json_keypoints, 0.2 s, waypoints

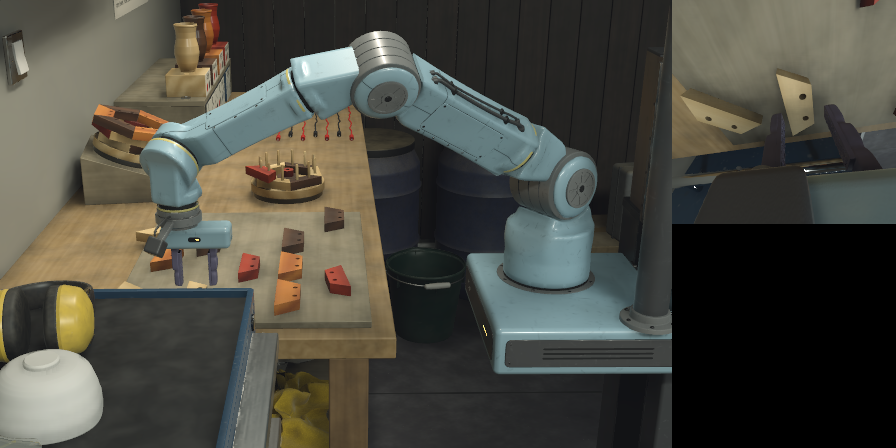R 664 163 55, 0 0 -100, -100 0 0, 41. Camera 429 1436 603, 0 -94 -34, -100 0 0
{"arm": {"points": [664.2, 162.9, 175.1, 694.2, 163.2, 55.0, 633.5, 162.9, 55.2]}}

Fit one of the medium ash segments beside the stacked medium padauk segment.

{"arm": {"points": [662.4, 162.7, 152.7, 692.5, 162.9, 32.6, 631.7, 162.6, 32.8]}}
